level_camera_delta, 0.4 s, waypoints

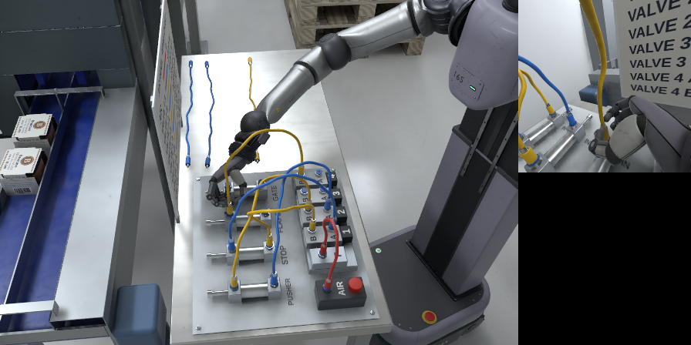R -68 814 664, 22 53 -82, -97 0 -26, 9, tips 15 24 90, 15 55 91, 5 37 60, -8 35 53. Base. Camera 893, -1 73 69, 100 1 0

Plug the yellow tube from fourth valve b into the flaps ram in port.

R499500501499500499493t500505500i501496500m500499503r500499502
